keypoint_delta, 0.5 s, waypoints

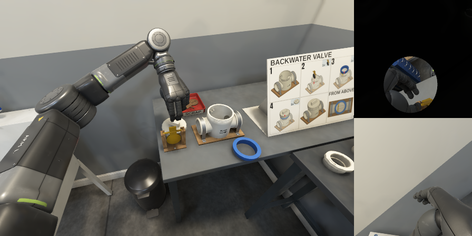R 556 84 112, 30 21 93, 95 1 -31, 96, tips 15 -12 123, 21 106 124, 4 106 125, -13 107 122, -28 104 102. L -31 309 355, 3 100 -5, -40 6 91, 14, tips 15 -32 124, 23 -61 125, 6 -61 125, -10 -40 66, -21 -39 59. Base. Head 18 33. Camera 465, -4 67 74, 100 5 0

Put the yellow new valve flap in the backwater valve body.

R500500500501501500501501500 L499511477499499512487503508t500500500i500501500m500500500r500500500l500500500 B500500500
